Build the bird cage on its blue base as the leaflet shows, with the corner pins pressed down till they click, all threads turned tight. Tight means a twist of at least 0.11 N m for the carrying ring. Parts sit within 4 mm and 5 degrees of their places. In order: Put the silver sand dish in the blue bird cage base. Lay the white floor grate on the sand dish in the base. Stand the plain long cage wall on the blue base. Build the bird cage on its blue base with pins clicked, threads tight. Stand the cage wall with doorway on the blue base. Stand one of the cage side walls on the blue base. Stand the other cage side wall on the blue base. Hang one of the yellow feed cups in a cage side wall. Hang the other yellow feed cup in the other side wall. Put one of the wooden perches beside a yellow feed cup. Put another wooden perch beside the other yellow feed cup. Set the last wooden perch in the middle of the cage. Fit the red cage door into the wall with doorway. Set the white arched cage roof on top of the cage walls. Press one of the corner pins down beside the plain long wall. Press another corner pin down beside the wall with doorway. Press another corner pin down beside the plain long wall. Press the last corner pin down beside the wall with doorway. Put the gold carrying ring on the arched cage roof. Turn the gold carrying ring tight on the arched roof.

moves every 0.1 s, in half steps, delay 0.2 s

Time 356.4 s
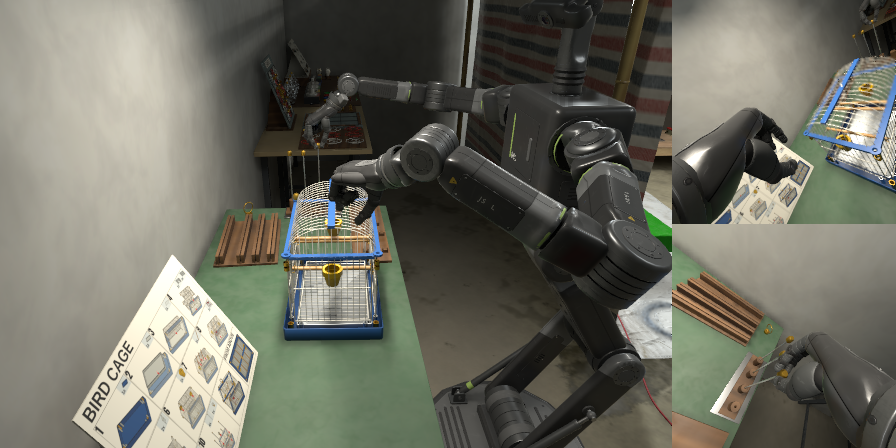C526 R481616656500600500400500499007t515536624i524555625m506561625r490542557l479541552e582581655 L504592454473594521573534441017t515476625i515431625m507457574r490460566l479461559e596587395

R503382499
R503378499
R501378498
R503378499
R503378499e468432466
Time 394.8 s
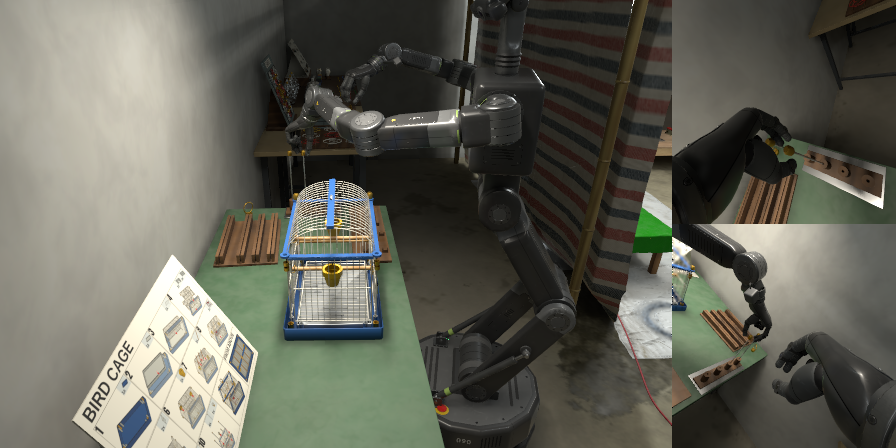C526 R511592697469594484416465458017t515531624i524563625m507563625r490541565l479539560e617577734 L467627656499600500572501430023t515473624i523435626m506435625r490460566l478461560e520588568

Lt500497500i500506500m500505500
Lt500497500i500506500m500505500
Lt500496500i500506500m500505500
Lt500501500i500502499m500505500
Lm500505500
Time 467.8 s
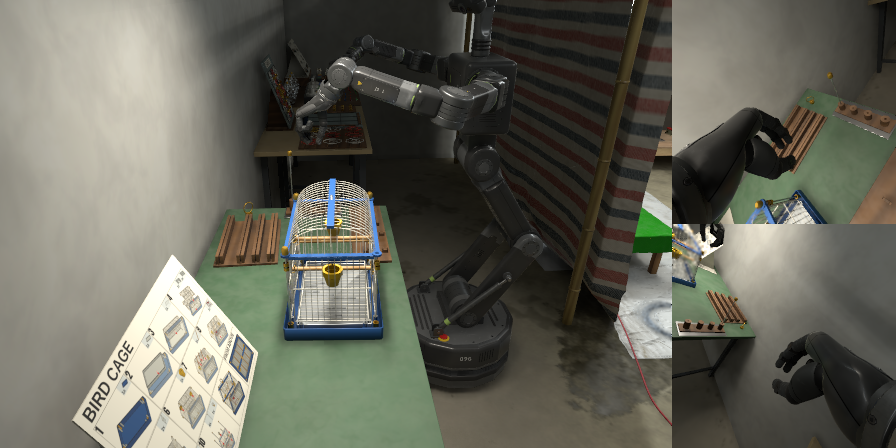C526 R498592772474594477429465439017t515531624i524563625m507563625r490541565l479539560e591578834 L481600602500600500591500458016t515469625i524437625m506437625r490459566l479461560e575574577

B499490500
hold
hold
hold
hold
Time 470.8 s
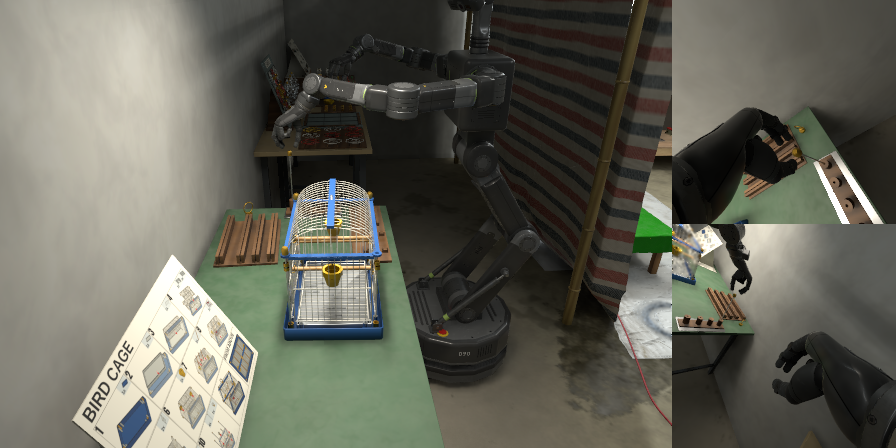C526 R498593776474594477429465438017t515531624i524563625m507563625r490541565l479539560e592577839 L456623656500600500600500501030t515476625i524431625m506431625r490459566l479461560e547578613

L503516499
hold
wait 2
Lt500493500i500505500m500505500
hold
Li500505500
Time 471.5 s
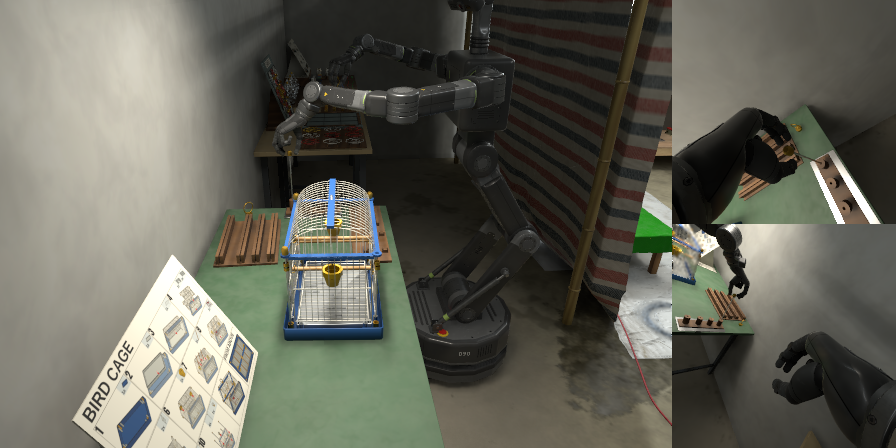C526 R498592776474594477429465438017t515531624i524563625m507563625r490541565l479539560e592577839 L456627656500600500600500501030t515476625i524431625m506431625r490459566l479461560e547580613

Lt500495500i500505500m500505500
Lt500495500i500505500m500505500
Lt500495500i500505500m500505500
Lt500495500i500505500m500505500
Lt500500499i500501500m501505500
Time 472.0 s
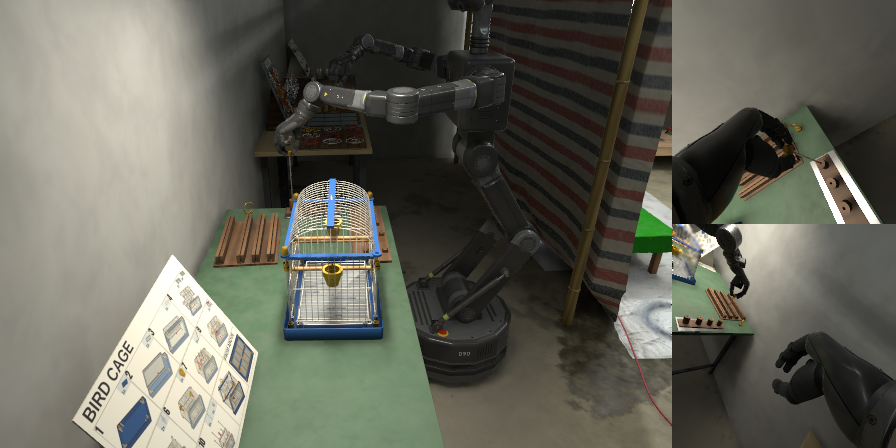C526 R498592776474594477429465438017t515531624i524563625m507563625r490541565l479539560e592577839 L456627656500600500600500501012t515466625i524439625m506439625r490459566l479461560e547580613

Lt500493498i499503499m500502499
Lt501486495i499505498m500504497r500500497l501500498
Lt502482494i499506497m499505496
Lt501487496i499505498m500505497r500500497l501500497
Li499506498m500506498r500500497l501500497
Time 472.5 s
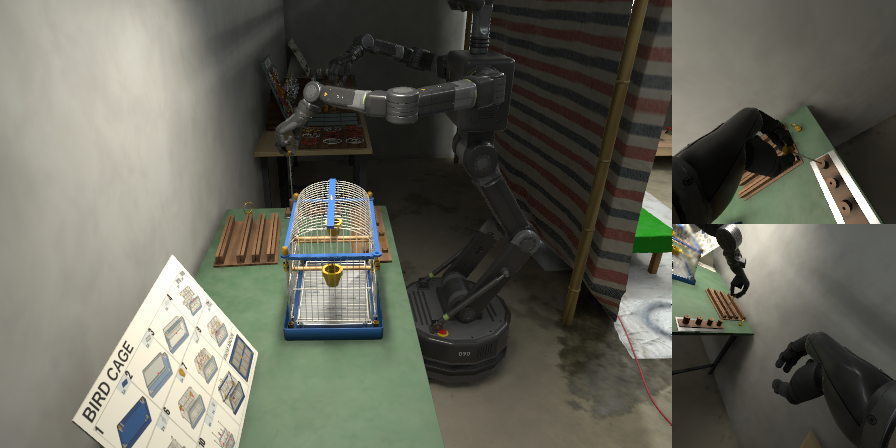C526 R498592776474594477429465438017t515531624i524563625m507563625r490541565l479539560e592577839 L456627656500600500600500501008t515464624i524441625m506441625r490459564l479461559e547580613

Lm500506498
Lt501488496r500500497l500500498
Lt501487496i498507498m500507497r500500497l500500498
Ll500500498
Lr500499497l500499498
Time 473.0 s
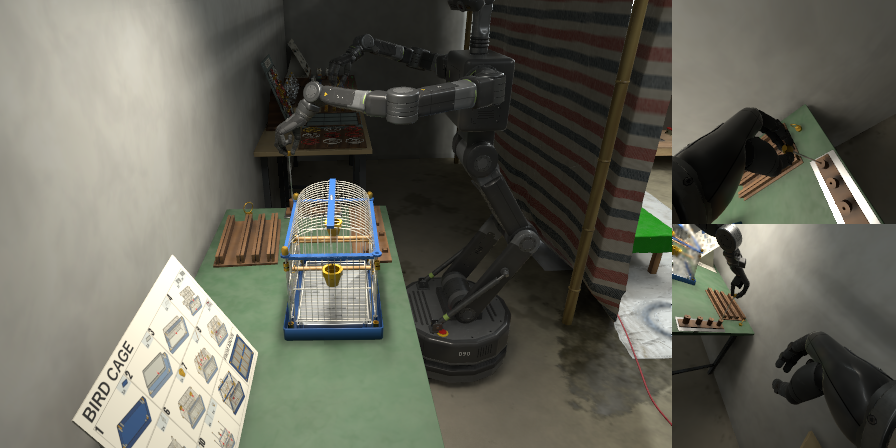C526 R498592776474594477429465438017t515531624i524563625m507563625r490541565l479539560e592577839 L456627656500600500600500501008t515464624i524441625m506441625r490460560l479461555e547580613

Lt502486495
L503498497m499507497l500499499
L502498494t502485495r499499499l500499499
Li498508497
Lr499499499l500499499
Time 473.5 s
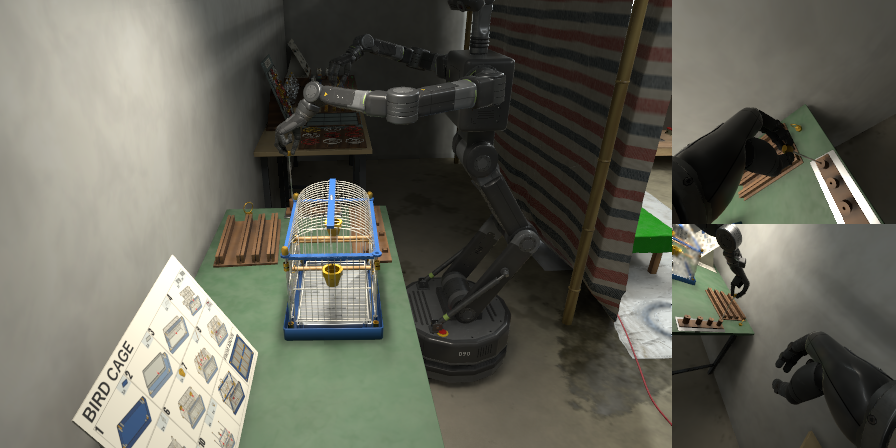C526 R498592776474594477429465438017t515531624i524563625m507563625r490541565l479539560e592577839 L456627656500600500600500501007t515463624i524441625m506441625r490459557l479460552e547580613

Lr500499499l500499499
Lt501488496i499506498m500506497
L503494499
L503480499
L503462499m500506498
L503434499
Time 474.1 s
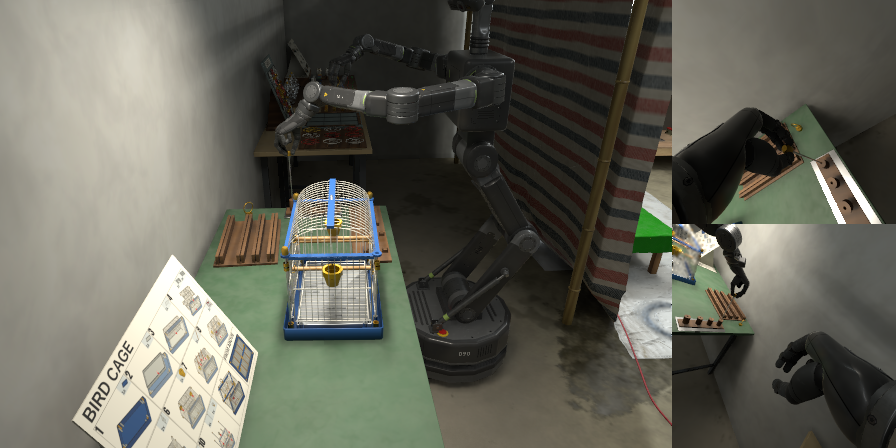C526 R498592776474594477429465438017t515531624i524563625m507563625r490541565l479539560e592577839 L456626656500600500600500501007t515464624i524441625m506441625r490457556l478458551e547579613

L503410497e497454503
L503392497e499446508
L503382497e499440513
L504380500
L504374500
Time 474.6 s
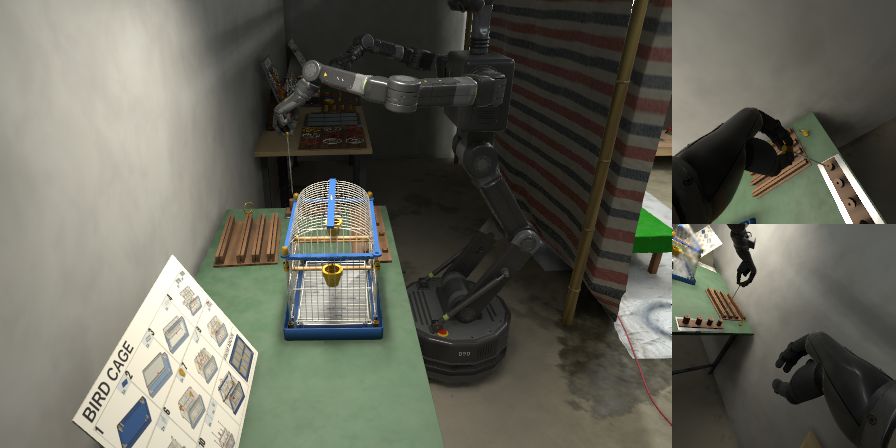C526 R498592776474594477429465438017t515531624i524563625m507563625r490541565l479539560e592578839 L456605656500600500600500501007t515464624i524441625m506441625r490457556l478458551e547569614

L513384501
L525384503
L547390507
L569400516e523448485
L585414520
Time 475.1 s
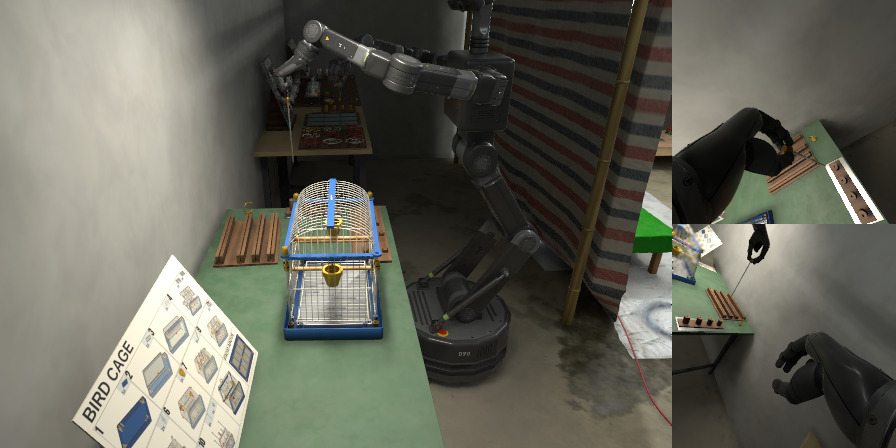C526 R498592776474594477429465438017t515531624i524563625m507563625r490541565l479539560e592577839 L460576657500600501600500501007t515464624i524441625m506441625r490457556l478458551e548555618

L586426521t502487496i499507498m500507497
L560454512500500500500t502485495i499508497m500508496
Lt502484494i498509497m500509496
hold
hold
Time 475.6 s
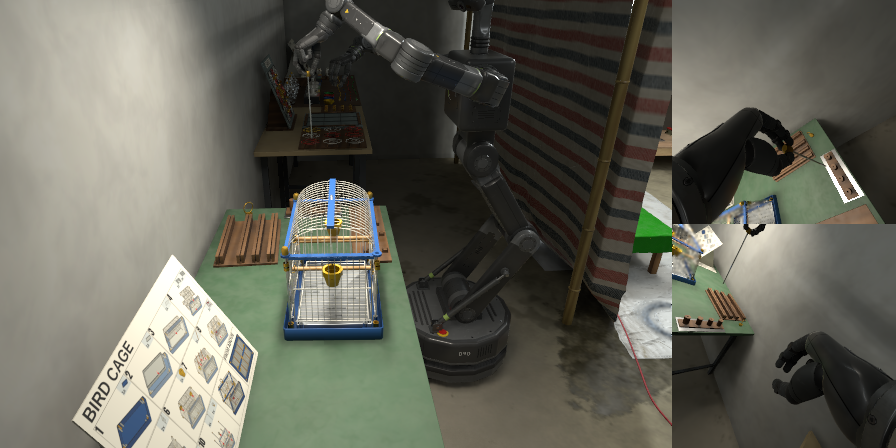C526 R498592776474594477429465438017t515531624i524563625m507563625r490541565l479539560e592577839 L476561661499600500600501501007t515464624i524442625m506441625r490457556l478458551e553548613

L503500499
hold
hold
hold
hold
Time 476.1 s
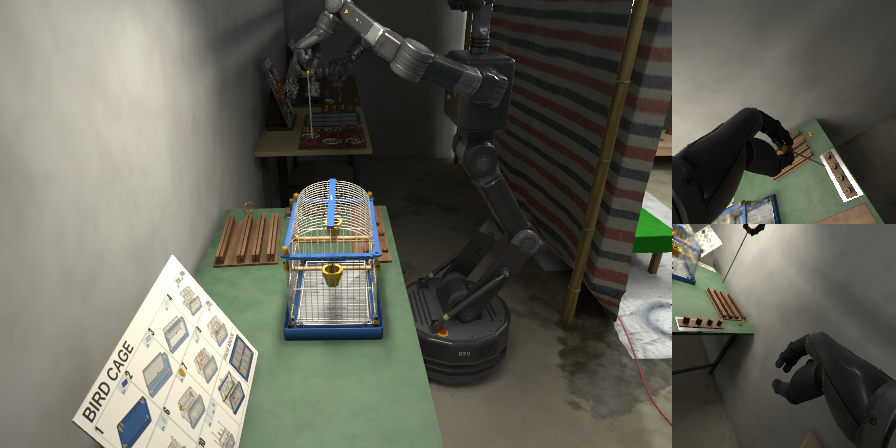C526 R498592776474594477429465438017t515531624i524563625m507563625r490541565l479539560e592577839 L475562661500600500600500501007t515463624i524442625m506441625r490457556l478458551e553548613

hold
B499502500
B497508500
B494517500
B492527500
B489535499
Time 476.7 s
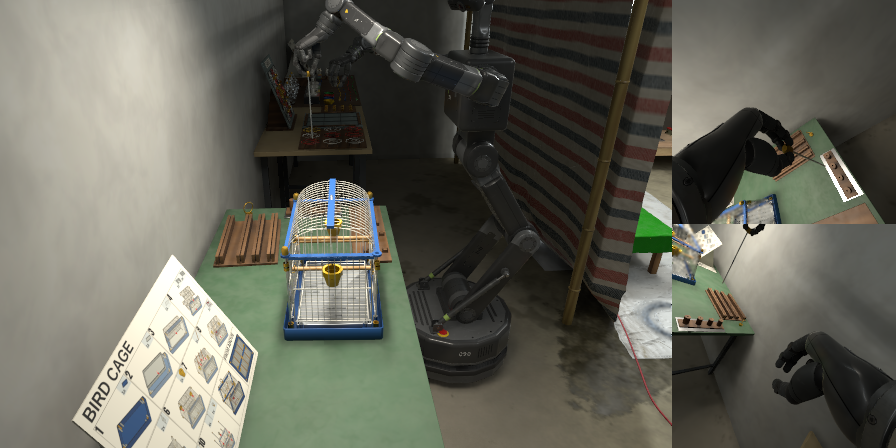C526 R498593775474594477429465439017t515531624i524563625m507563625r490541565l479539560e593577835 L476562660500600500600500501007t515463624i524442625m506441625r490457556l478458551e554548609

B486543499
B483550499
B482556499
B481560499
B480562500
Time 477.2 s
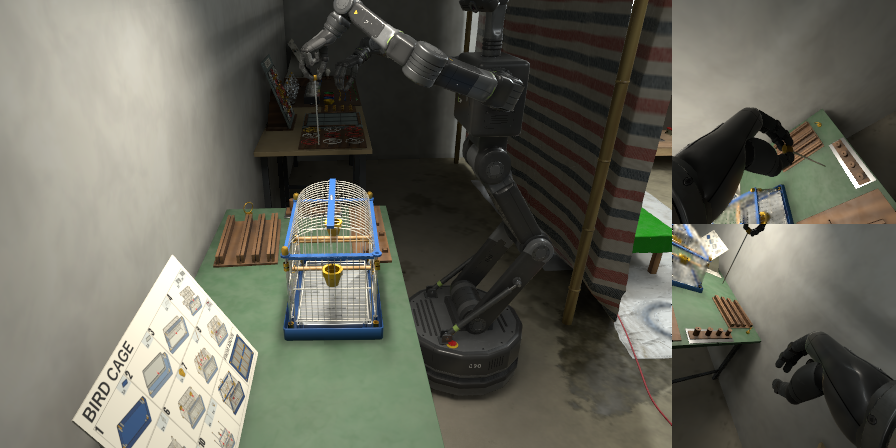C526 R506592752474594477429465439017t515531624i524563625m507563625r490541565l479539560e602577811 L484562637500600500600500501007t515463624i524442625m506441625r490457556l478458551e562548585

B478565499
B479565499
B479564499
B479562499
B480559499
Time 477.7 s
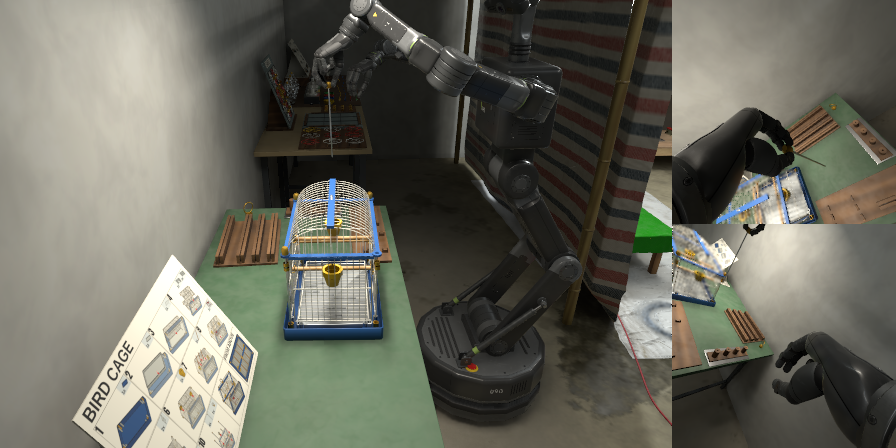C526 R519592718474594477429465439017t515531624i524563625m507563625r490541565l479539560e614577777 L495562603500600500600500501007t515463624i524442625m506441625r490457556l478458551e574548551

B483554500
B484549500
B487541499
B489534499
B492526499
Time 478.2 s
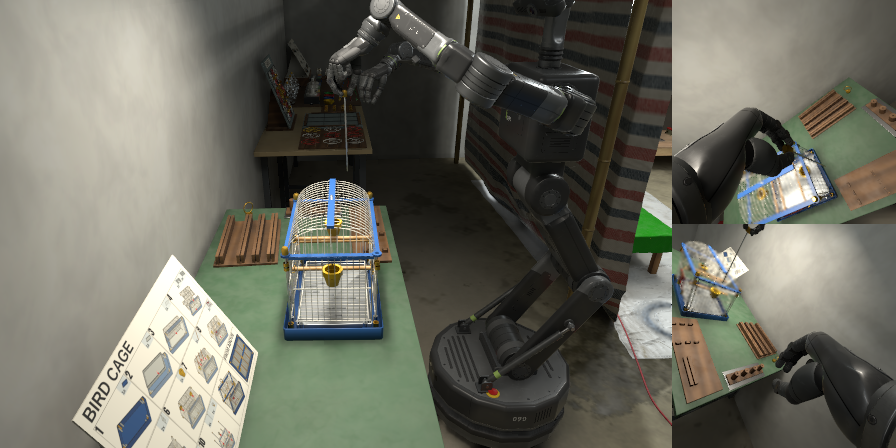C526 R529592688474594478429465439017t515531624i524563625m507563625r490541565l479539560e624577748 L505562573500600501600500500007t515463624i524442625m506441625r490457556l478458551e583548523

B494517500
B497508500
hold
hold
hold
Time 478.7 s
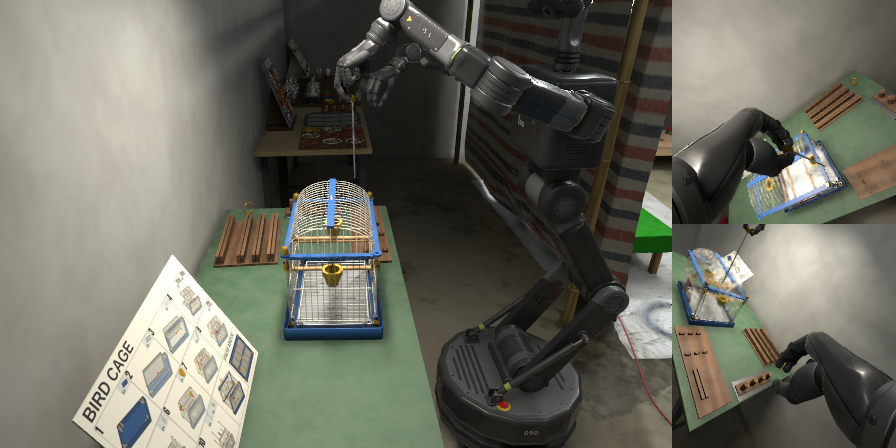C526 R533592678474594478429465439017t515531624i524563625m507563625r490541565l479539560e627577740 L509562563500600501600500500007t515463624i524442625m506441625r490457556l478458551e585548515

hold
hold
hold
hold
hold
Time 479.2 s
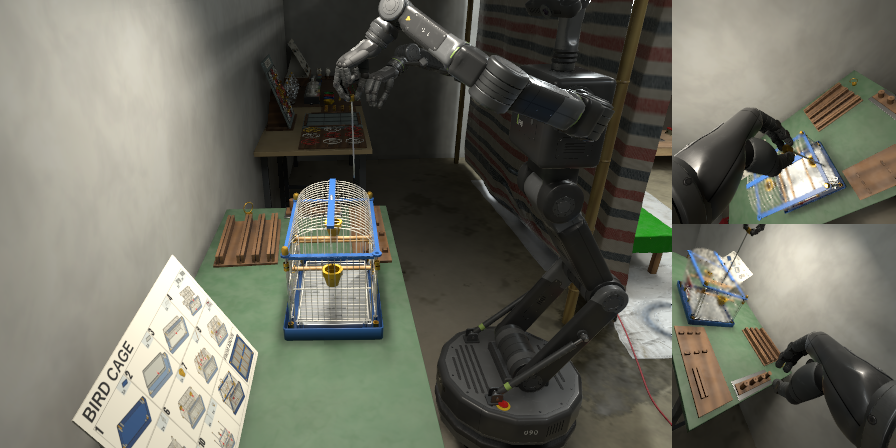C526 R532592679474594477429465439017t515531624i524563625m507563625r490541565l479539560e627577741 L509562564500600500600500500007t515463624i524442625m506441625r490457556l478458551e586548515

L505460482502492501500
L507428460503484499500
L512434425503480499500
L515470394503482499500
L515494373504482501500e535508436
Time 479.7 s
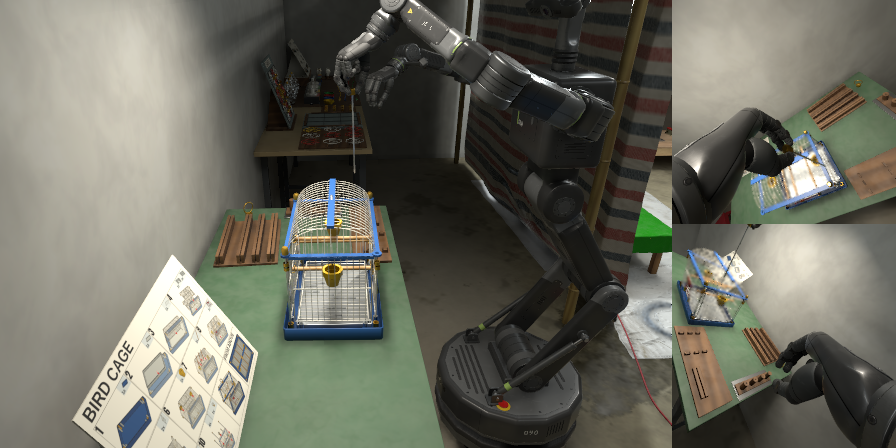C526 R532592679474594477429465439017t515531624i524563625m507563625r490541565l479539560e627577741 L509553560500600501600500507007t515463624i524442625m506441625r490457556l478458551e587544516

L514500368502482501500
L515498373503482499500
L515498377503482499500
L515498379502482501500
L515498377502482501500
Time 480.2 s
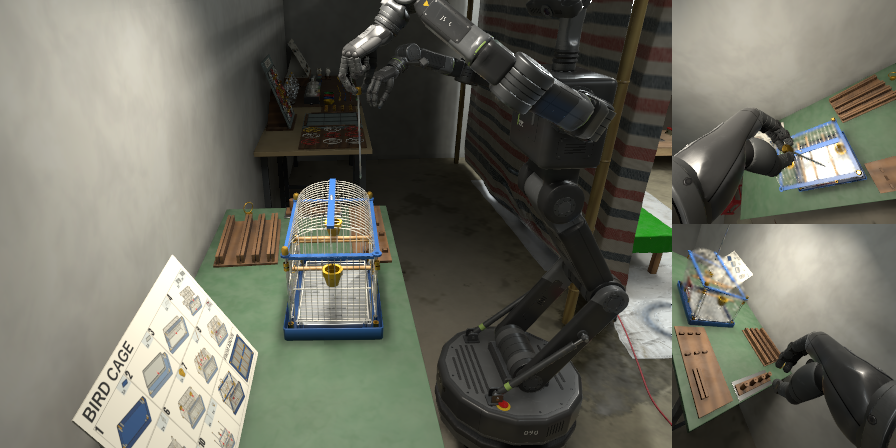C526 R532592678474594477429465439017t515531624i524563625m507563625r490541565l479539560e627577740 L512552530500600504597499522007t515463624i524442625m506441625r490457556l478458551e596546502

L516498375503482499500e529502468
L516498375503482499500e527498474
L516496375502482501500e523498479
R503498499 L516498375502482501500e517500485
L515498379502482501500e509496493
